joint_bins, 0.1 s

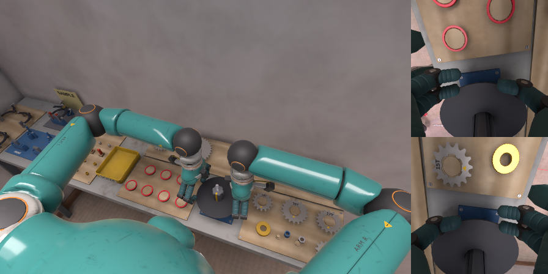R joints 76 54 -66 126 83 -92 -104, 340 -120 65, -1 0 -100, -98 -18 1, 46, tips 0 -31 130, 12 30 131, -12 32 131. L joints 85 36 -71 115 -97 92 84, 342 24 66, 0 2 -100, 98 -20 0, 45, tips 0 31 129, 12 -30 130, -12 -33 131. Torso joints 482. Base. Camera 12 -206 749, 59 31 -74, 36 -93 -10

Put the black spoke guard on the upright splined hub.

127 130 129 129 128 128 127 89 128 128 128 128 128 128 128 128 128 128 130 128 129 128 128 127 88 128 128 128 128 128 128 128 128 128 128 128 128 128
